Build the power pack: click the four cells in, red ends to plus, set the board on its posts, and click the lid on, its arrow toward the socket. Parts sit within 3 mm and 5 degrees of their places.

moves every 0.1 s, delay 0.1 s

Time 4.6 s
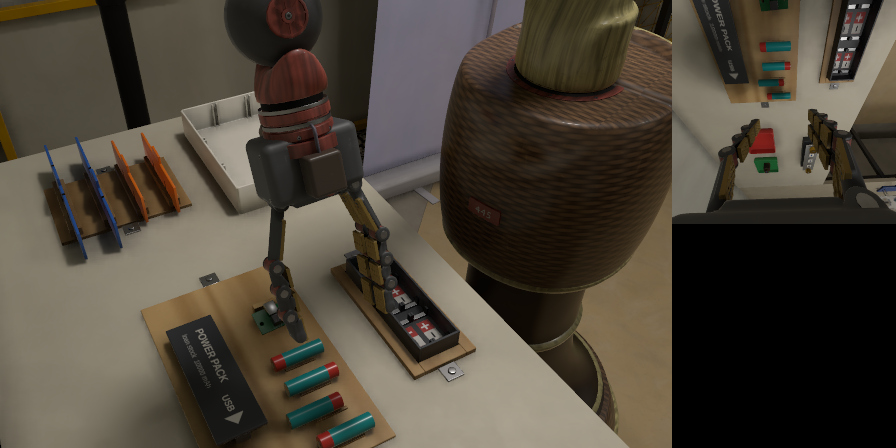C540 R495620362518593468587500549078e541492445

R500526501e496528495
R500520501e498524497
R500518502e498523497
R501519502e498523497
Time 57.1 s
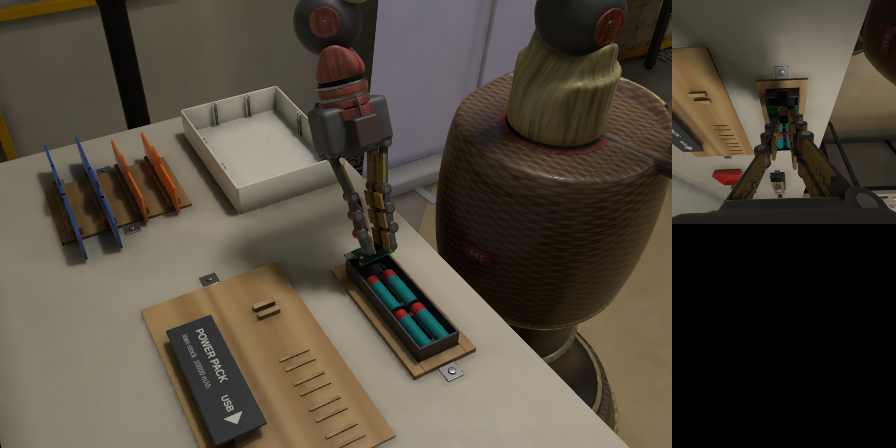C540 R506641415520590462588500548013e553501474

R501509501
R501508501
R500507501
R500506501
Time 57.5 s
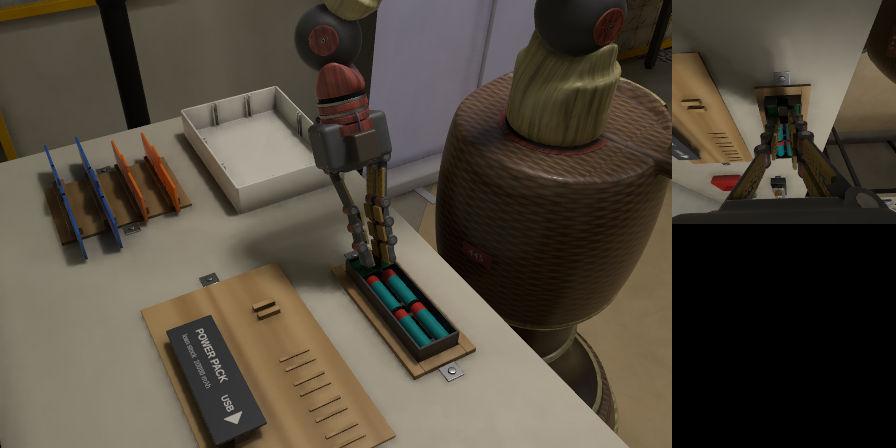C540 R506646415520590462588500548013e551503472

R501505501
R501503501
hold
R501500501
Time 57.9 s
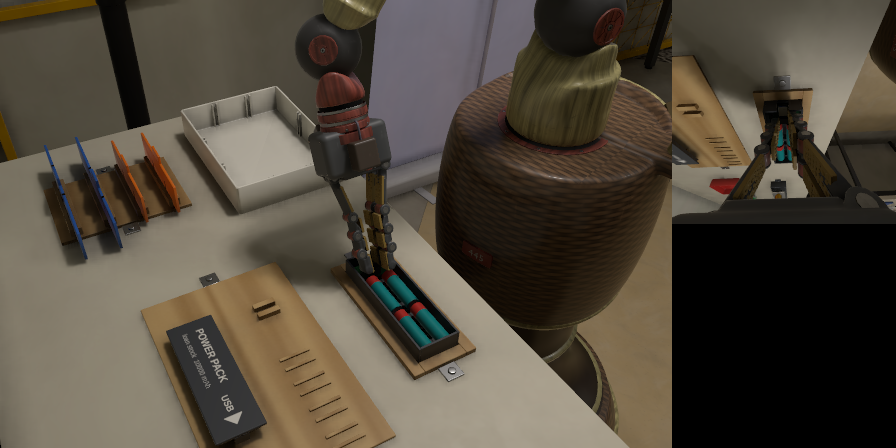C540 R506648415520591462588500548013e550504472

hold
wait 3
R500498500
hold
hold
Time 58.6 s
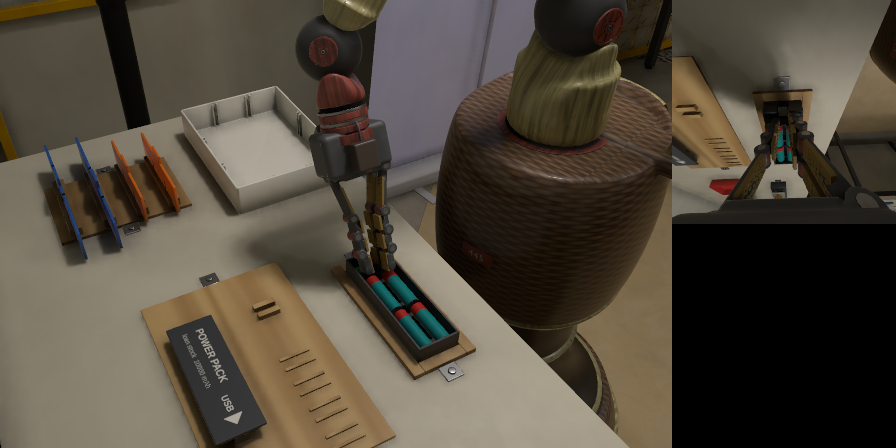C540 R506648415520591463588500548013e550504472

hold
R500498501500500500510
R500498501500500500507
hold
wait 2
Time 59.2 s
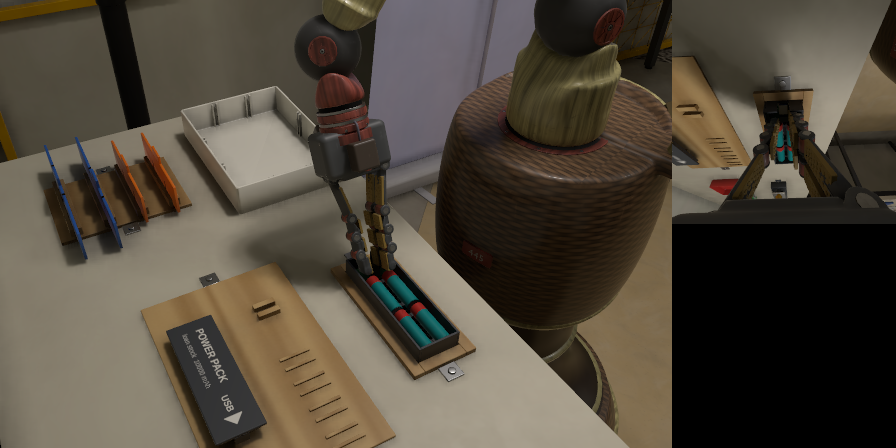C540 R506648415520591463588500548022e550504472

hold
R501495500
R501487500
R502482499502500501500
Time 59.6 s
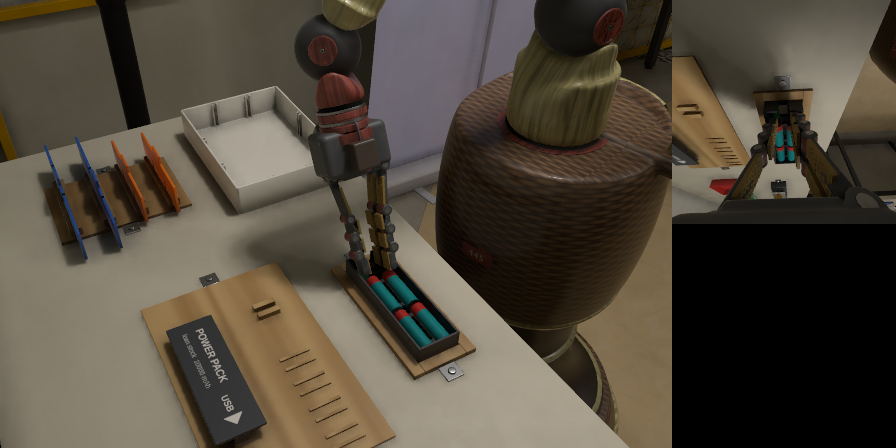C540 R506646415520591463588500548020e551503472

R504482496505500503500
R506486490509500505500
R509492485513499506500
R510497483515499507500
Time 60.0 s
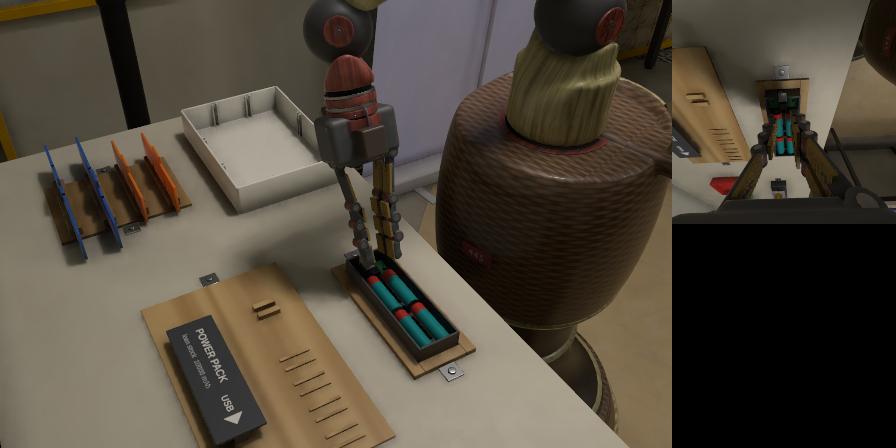C540 R508641412515595472588500548020e557498471

R510499483514500508500
R508499485513500508500
R507498488511500506500
R505498491508501504500
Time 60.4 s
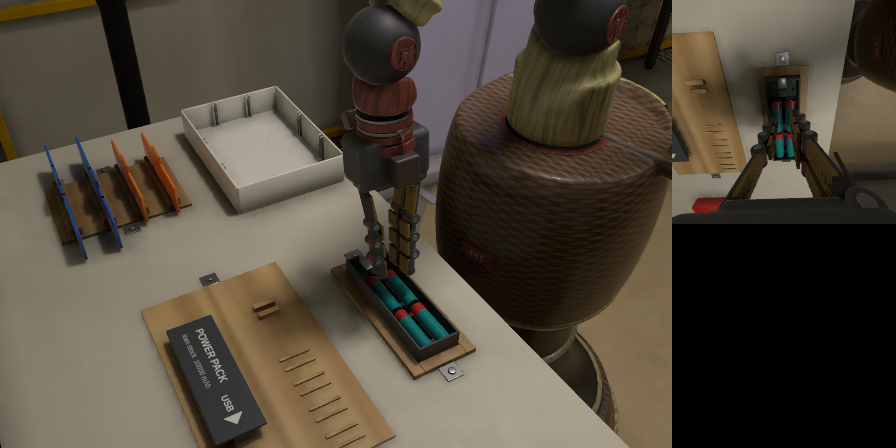C540 R513641403503600494587500549020e560498463

R503498494505500503500
R502499498503500502500
hold
hold
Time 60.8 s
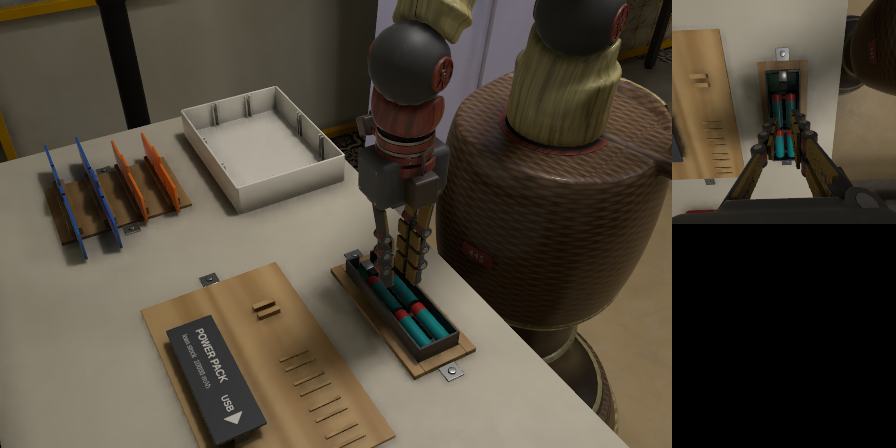C540 R514641401500600500588500548020e561498460

hold
hold
hold
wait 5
R496499498500508500540
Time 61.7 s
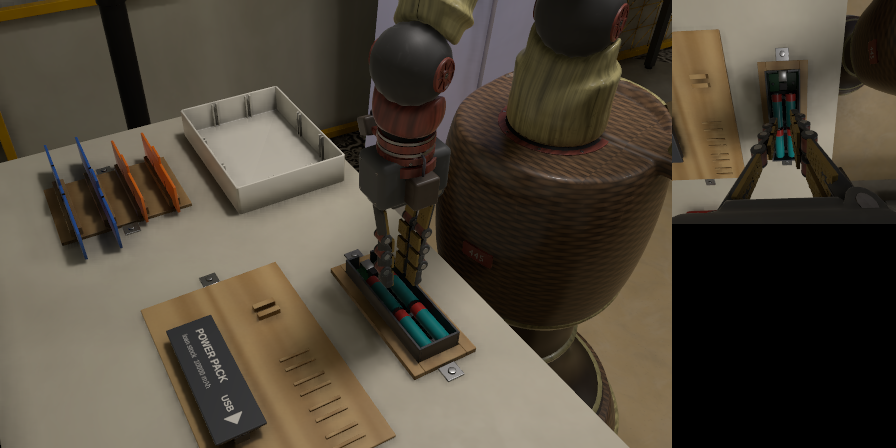C540 R514641401500600500588500548020e561498460

R490499494500518500540
R482498489500529500540
R477498486500538500540
R475498484500542500540
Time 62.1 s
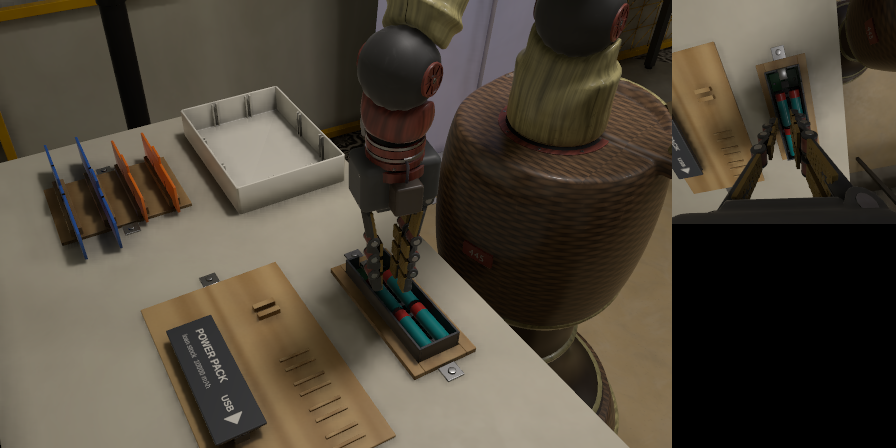C540 R508641397500600500599500517021e556500456

R474498484500544500540
R474497484500545500540
R475497484500545501539
R474498484500544501500
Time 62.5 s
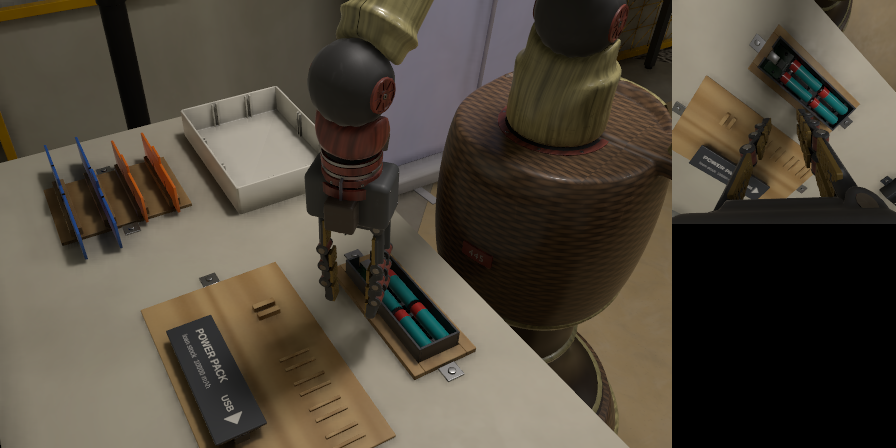C540 R497640390501600500588499452050e549504450

R474498484500544501500
R474498484500545501500
R474498483500545501500
R474498483500544500500
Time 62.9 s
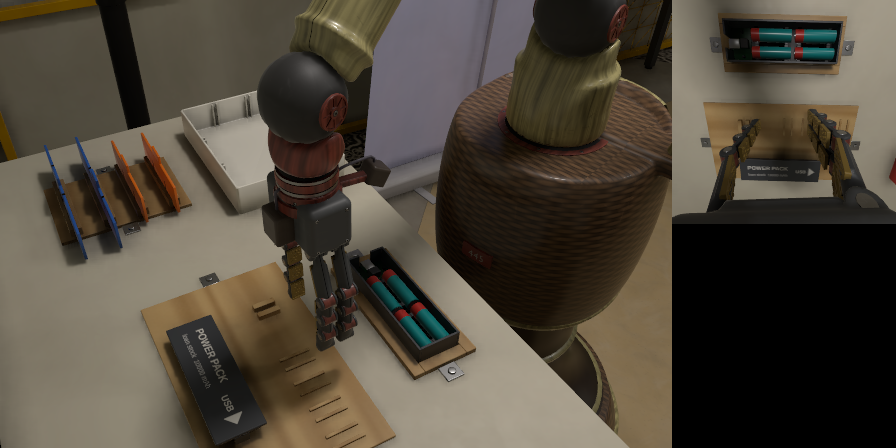C540 R485640382500600500539500408076e542509444

R474498484500544500500
R474498484500544501500
R475498484500544501500
R475497484500545501500
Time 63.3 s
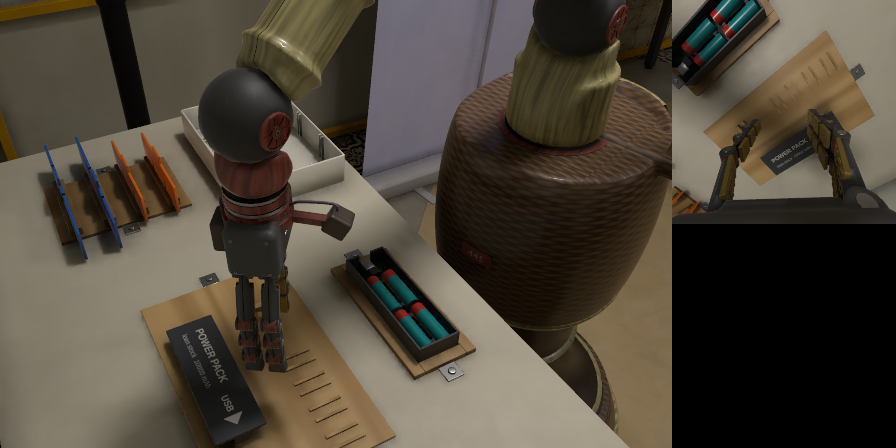C540 R474640374501600500473500404076e534516438

R475498484500544501500
R477498485500538501500
R481498488500532501500
R487497492500523501500
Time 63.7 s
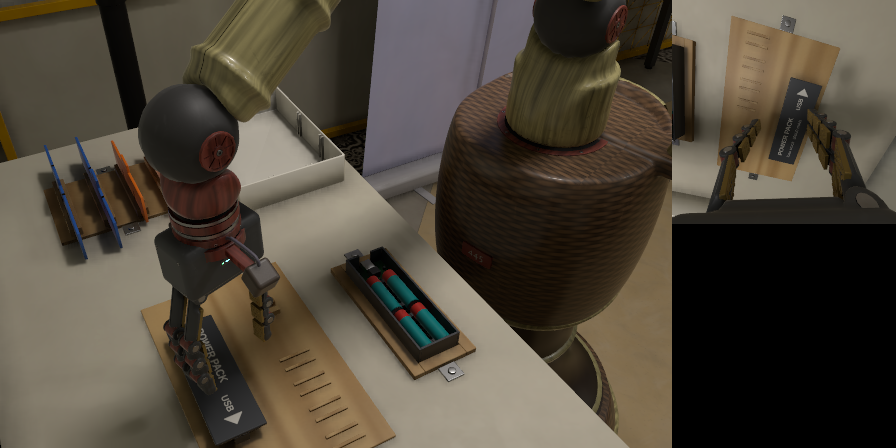C540 R463640366501600500422501437076e528522433

R493498496499514500500
R497498499499507500500
hold
hold
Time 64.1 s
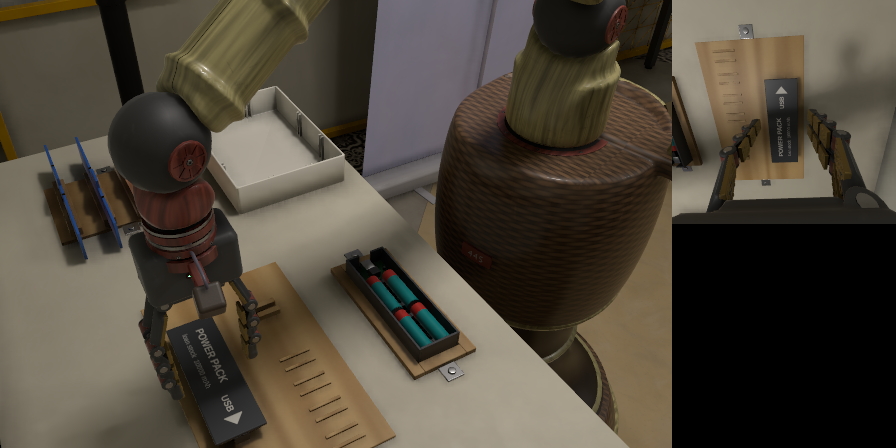C540 R460640364501600500411501454076e527524432

hold
hold
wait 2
R501505502500499501500
R502513502
